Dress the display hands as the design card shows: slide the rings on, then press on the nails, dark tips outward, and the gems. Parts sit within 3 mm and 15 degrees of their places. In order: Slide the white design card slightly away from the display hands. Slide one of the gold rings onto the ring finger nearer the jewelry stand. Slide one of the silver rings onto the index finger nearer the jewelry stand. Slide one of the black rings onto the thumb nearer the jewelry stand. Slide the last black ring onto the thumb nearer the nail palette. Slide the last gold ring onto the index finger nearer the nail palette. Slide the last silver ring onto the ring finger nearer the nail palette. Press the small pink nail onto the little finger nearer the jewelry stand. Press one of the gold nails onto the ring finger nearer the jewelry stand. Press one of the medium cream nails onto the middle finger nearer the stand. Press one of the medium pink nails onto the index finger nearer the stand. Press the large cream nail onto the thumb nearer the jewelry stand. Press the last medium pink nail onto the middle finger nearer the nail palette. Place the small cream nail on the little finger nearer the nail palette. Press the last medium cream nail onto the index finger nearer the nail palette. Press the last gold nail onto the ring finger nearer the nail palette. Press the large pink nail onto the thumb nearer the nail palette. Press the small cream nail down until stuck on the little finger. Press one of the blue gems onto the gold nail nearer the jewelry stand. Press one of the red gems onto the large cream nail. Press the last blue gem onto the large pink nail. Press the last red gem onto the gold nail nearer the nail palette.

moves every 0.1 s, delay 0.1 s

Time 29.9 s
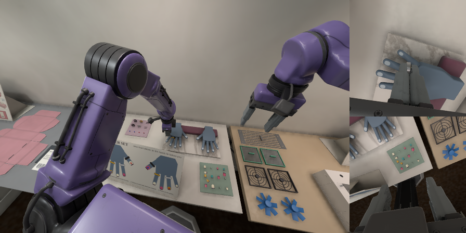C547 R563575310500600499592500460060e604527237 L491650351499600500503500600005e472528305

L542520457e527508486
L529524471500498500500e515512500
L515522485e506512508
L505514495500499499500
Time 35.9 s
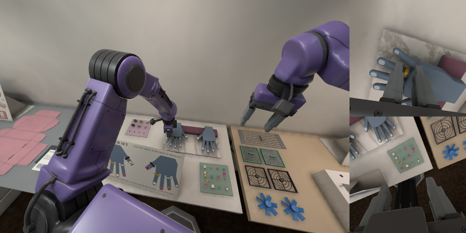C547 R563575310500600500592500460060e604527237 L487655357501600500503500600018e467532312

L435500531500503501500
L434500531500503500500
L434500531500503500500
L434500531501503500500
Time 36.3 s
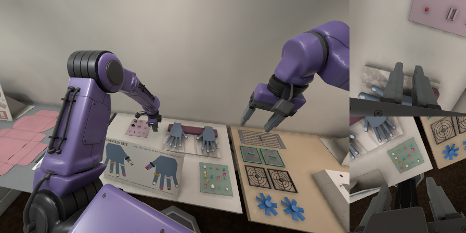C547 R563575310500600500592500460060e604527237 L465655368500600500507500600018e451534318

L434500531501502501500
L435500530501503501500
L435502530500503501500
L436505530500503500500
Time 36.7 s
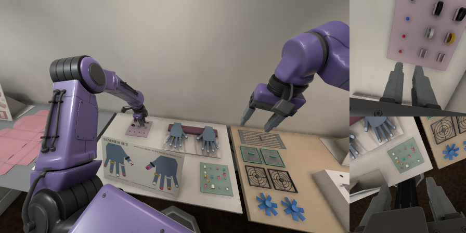C547 R563575310500600500592500460060e604527237 L442655378500600500510500599018e436539321

L442514527500503500500
L452522523
L469524515501502501500
L485521508
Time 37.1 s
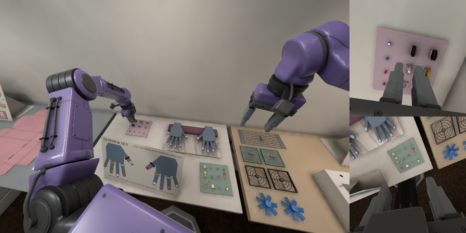C547 R563575310500600500592500460060e604527237 L421659388501600499514501599018e425550324

L497513503501501501500
hold
L501501500
hold
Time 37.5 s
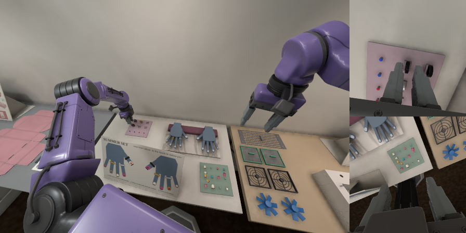C547 R563575310500600500592500460060e604527237 L417664390500600500515500599018e423556325

hold
L500504500500501499500
L500508500
L500512500
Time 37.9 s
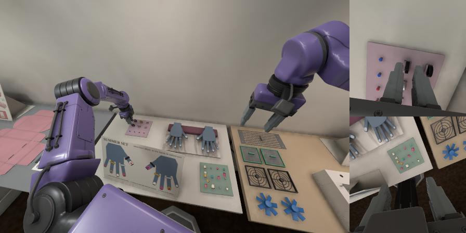C547 R563575310500600500592500460060e604527237 L417664390500600500516500599018e424556325

L500513500
L500511500
L500508500
L500504500
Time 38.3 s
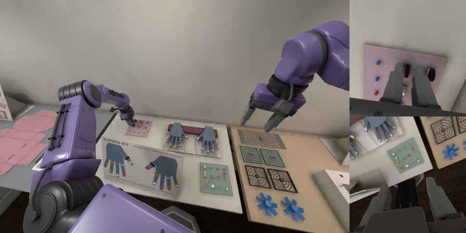C547 R563575310500600500592500460060e604527237 L417669390500600500516500599018e423559326

hold
hold
L500500500500500500482
hold
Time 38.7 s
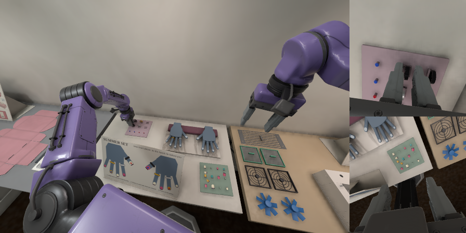C547 R563575310500600500592500460060e604527237 L417670390500600500516500599018e423560327

hold
hold
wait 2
L500492499
L500484499500501500500e503486497
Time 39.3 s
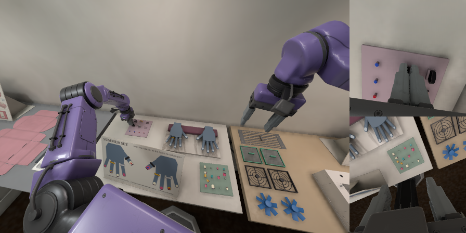C547 R563575310500600500592500460060e604527237 L417670390500600500516500599005e423560327

L502475499500505500500e502480495
L506470498500511500500
L520462493500522500500
L536458488500531500500
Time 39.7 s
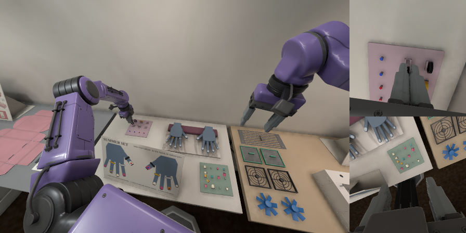C547 R563575310500600499592500460060e604527237 L418662389500600500524499597005e424554325

L554465481500538500500
L565478477499541500500
L571491474499542500500
L573497475500542500500
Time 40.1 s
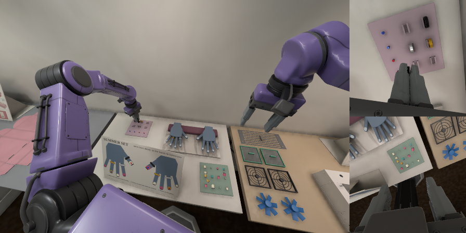C547 R563575310500600500592500460060e604527237 L436651383500600500563499578005e426542321

L572500474500541500500
L573500474500541500500
L572500474500541500500
L573500474500541499500
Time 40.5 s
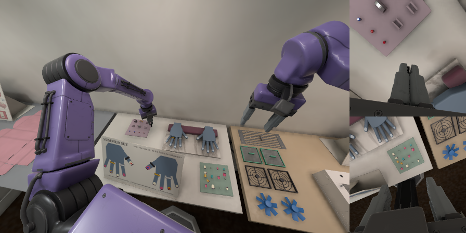C547 R563575310500600499592500460060e604527237 L461650374500600500593500538005e435537319

L572500475500541499500
L572500474499541499500
L572500474499541500500
L572500474500541500500
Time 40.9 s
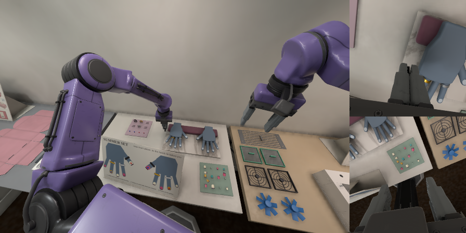C547 R563575310500600500592500460060e604527237 L486650365500600500599500489005e444537320

L572501474500541500500
L571504475500541499500
L565511477500541499500
L555518481500539499500
